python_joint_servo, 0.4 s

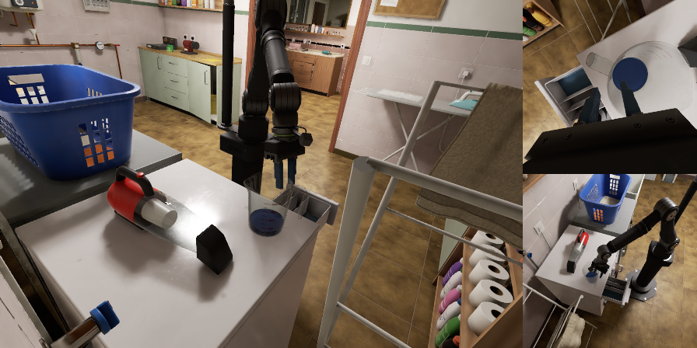R joints 47 36 77 7 53 -38, 470 -446 129, 24 -12 -96, -21 -98 7, 38. Camera 744 -991 505, -47 72 -51, 80 59 9
arm.servo_j([0.813, 0.626, 1.347, 0.114, 0.921, -0.669])
arm.gripper.move(0.038)

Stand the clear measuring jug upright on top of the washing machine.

arm.servo_j([0.821, 0.549, 1.322, 0.109, 1.022, -0.663])
